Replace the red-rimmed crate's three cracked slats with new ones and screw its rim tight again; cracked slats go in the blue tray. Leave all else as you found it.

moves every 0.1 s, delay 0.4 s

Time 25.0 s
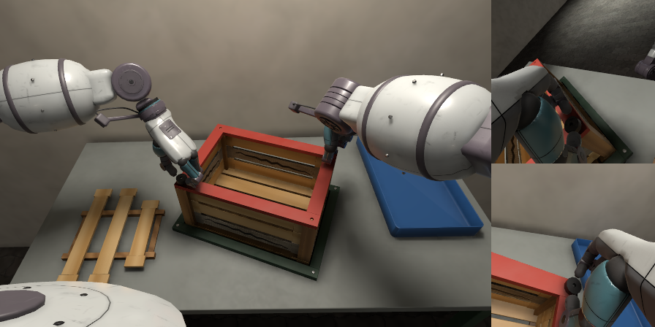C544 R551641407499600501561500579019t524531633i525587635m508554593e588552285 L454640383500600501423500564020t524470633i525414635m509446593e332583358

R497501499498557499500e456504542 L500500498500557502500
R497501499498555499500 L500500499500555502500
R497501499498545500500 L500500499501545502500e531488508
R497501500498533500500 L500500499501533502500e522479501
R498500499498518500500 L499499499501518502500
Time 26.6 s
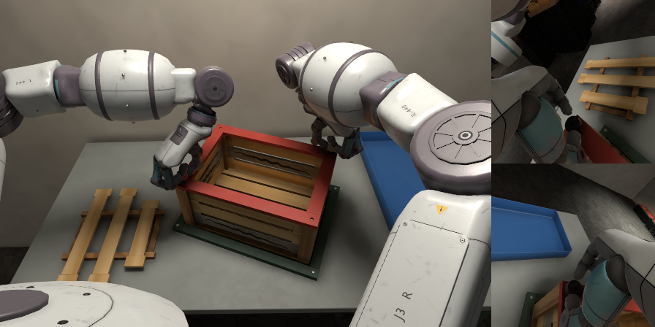C544 R550641406500600500577500437015t524533633i526582635m508554593e564565319 L453640382500600500569500573016t524467633i526417635m509446593e370576375

R500501500500499500500i501495500 L500502500500498501500t500498499i500502499m500500499
R500501500500489500500t500502500i500499500 L500501500500488501500t500494498i501505497m500501496
R500501500500477500500t500505499i500498498m500500498e509490489 L501500501500476500500t500493498i501506497
R501501500500462501500t500507498i501495497m500499496 L501500501500462499500m500500496
R501501500500450501500i501494497 L500500501500450499500t501494499i501507498m500500496
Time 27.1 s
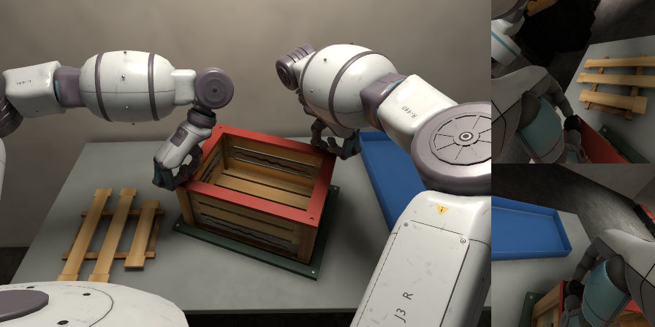C544 R550642406500600500577500437014t524530633i526576635m509554593e564566319 L453641382500600501569499573014t524468633i526421636m509446593e370577375

R502501499500444501500m500500496e544502464 L501500502500444499500m500500496
R502501499501443501500m500500496e554521462 L500500502500443499500t502494498m500500496
R502501500501444501500m500500496e556529459 L500500502500443499500m500500496
R502501500502444501500m500500496e553534458 L499500502500443499500m500500496
R501501500501445502500 L498500502500444498500
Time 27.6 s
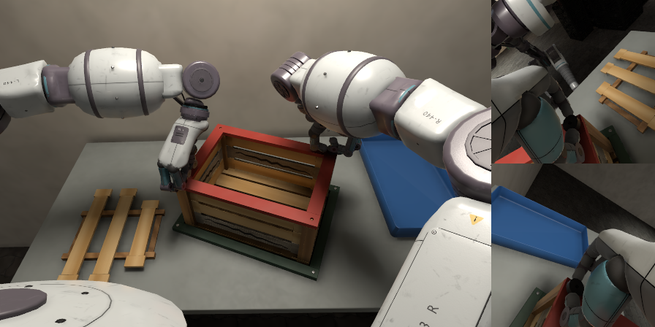C544 R550642406499600499596500472011t525534633i527576635m509554590e572562311 L454641383499600501533499594010t523465633i526422634m509446588e363576372

R501501500501446502500m500500496 L498500502501446498500m500499497
R501501501502450502500e530522465 L498500501501450498500
R501501501502455502500 L498500500501455498500
R501501501501459502500m500501498 L498500500501459498500
R501501501501462502500e512519488 L499500500501462499500
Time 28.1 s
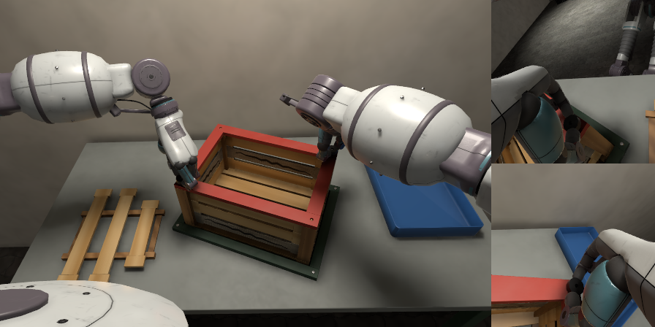C544 R551642407501600498568501573010t525535633i526577635m509554584e596575291 L454641384498600501430498571010t524464633i526422635m509446581e339576361

R501501501500465502500 L499500499501465499500e488483479
R501500501500467502500m500502499 L499500499501467499500
R501501501500468502500e502515503 L499500499501468500500
R501501501500468501500 L499500499501468500500e505470486
R501500501500468501500 L499500499501468500500
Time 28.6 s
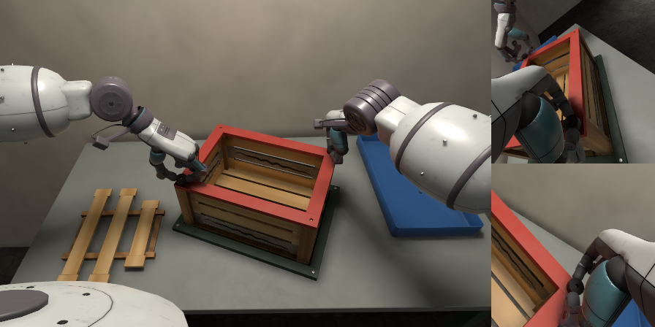C544 R551642407501600499495501600010t525535633i526577635m509554580e606585279 L453641384499600500400499498010t524464633i526422635m509445579e324571346

R500501501500468501500 L499500498501468501500e511477495
R500501501500466501500 L499500498501467501500e510493505
R500501501499465501500 L499501499501465501500e510507515
R500501501499463501500 L498501499501462501500e515512523
R500501501499457501500e474510539 L499501499501457501500e525512532
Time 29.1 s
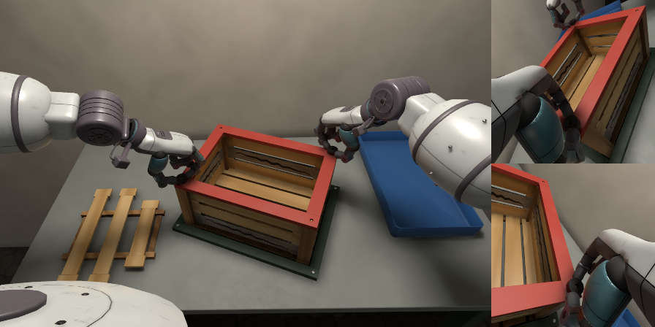C544 R551642408501600500441500580011t525535633i526577636m509556579e606592282 L453641384500600500418500443010t524464633i526422635m509445579e324558339

R500501501499451500500 L499501499501451501500e540499534
R500501501499447500500 L500501499501447501500
R500501500499446500500e453501550 L500501499501446502500e565469525
R500500500498455500500 L500500499501454502500
R500500500498466499500 L500501499500466502500
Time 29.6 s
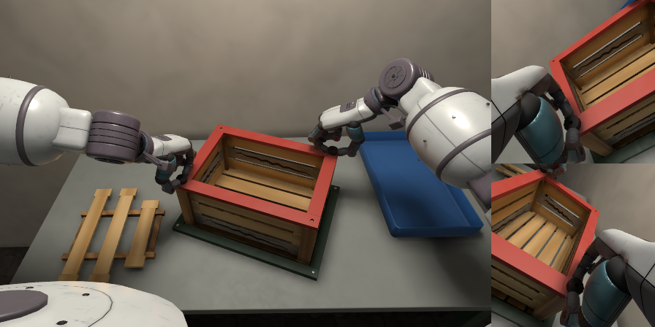C544 R550642408500600501404500527011t525535633i526578636m509556579e599600296 L452641384500600500471500404010t525464633i526422635m509445579e332560347

R500501500499472499500t498501499i502491496e474494520 L499500499500472502500
R500501500499474499500e475484518 L500500499500474502500
R499501500499474499500e474468514 L500501500500475501500
R499501500499474499500e472456511 L500501500500475501500e523498508
R500499500499478499500e473460508 L499501500500478501500
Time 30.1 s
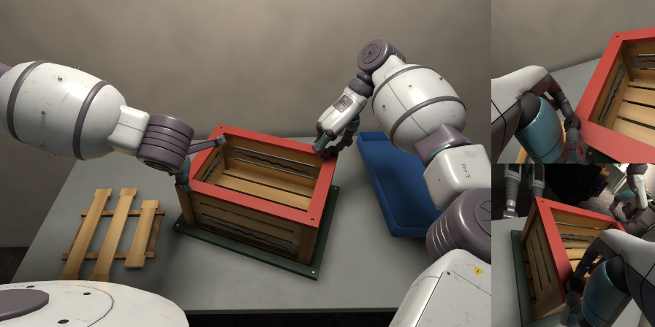C544 R550642408499600501412499452011t525535633i526578636m509556579e581601317 L452641383501600501547500412010t525464633i526422635m509445579e358549357

R501500500499488499500 L499501500500487500500
L500500500500496500500
hold
R501500500500500500500
Ri500495498 Lt500496499i501504499
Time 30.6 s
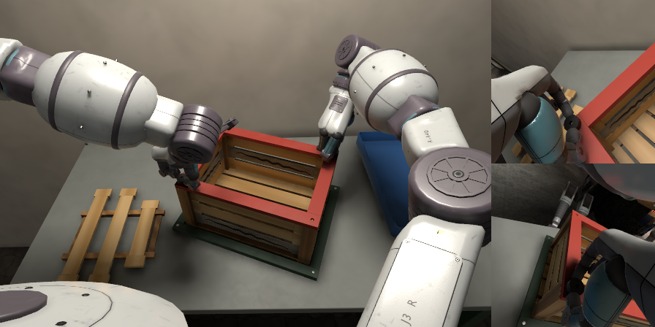C544 R549642407499600500446499416011t524535633i527577635m509556579e568586324 L452641382500600501584501445010t525465633i526423635m509445579e371547360

R501499500t500501500i500499500e498496501 L499500500t500499500i500501500
R501499500500505500500t500499500i500501500e501496499 L499499500500505500500t500501500i500499500
R500498501500515500500e508499495 L499499500500515500500
R501498501500528500500t500498499i500500499 L499499501499529500500t500501499i500499499
R501498501500542500500t500498500i500501500e531496476 L499499501499543500500t500501500e458510489
R501500500500552500500t500496500i500503499 L499499501500553499500t499504500i499496500
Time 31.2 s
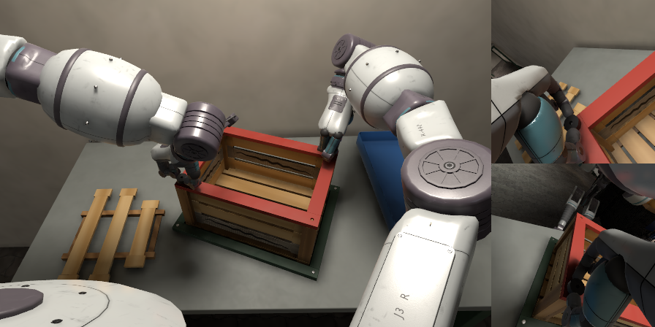C544 R549642407500600500449499414012t523535633i526577635m509556579e567584325 L452641383500600501586501449011t525465633i526422636m509445579e372546361

R501499501500555500500t501496500i499508499m500499506 L499499501500556499500t499507500i499492500m500501505
R501498501500554501500t501498500i499508499m500500507 L499499501500555499500t499504500m500500507
R502498501501551501500t501500500i499504500m500500507 L500499501501552499500t499500500i500497500m500500507
R502499500501549501500m500500507e535486453 L501499501501550498500t500498500m500500508
R501499499501545502500m500499506 L501499501500546498500i500501500m500500506
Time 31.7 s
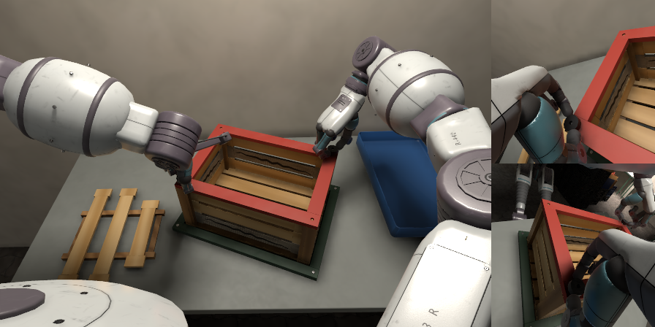C544 R550642408501600499411501454016t523532633i526580635m509556579e578583315 L452641383499600500545500410015t525467633i526419635m509445579e356550357

R501499499502542502500m500499505e519476461 L500498501500543498500m500500505
R502500499502540501500m500499503 L501499501500541498500
R501499499501538500500e501463473 L501499502500538499500
R500499499501535500500m500500501 L501499502500536499500
R500499500501534500500e480449487 L501499502500535499500
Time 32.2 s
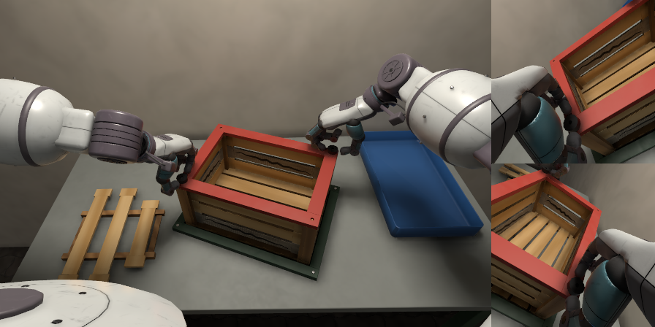C544 R551641408501600498409502541021t524530633i525587635m509555590e596577293 L452641384498600500457499410020t524470633i525414635m509446591e328565347

R500500499500532500500 L501499501500532498500
R501499499500528500500e477461495 L501499501500528498500
R501499499500525499500e491483495 L500500501500526499500
R502500499500524499500e499496497 L502500501500525500500
R501500500500524499500e499498499 L503500501500525500500
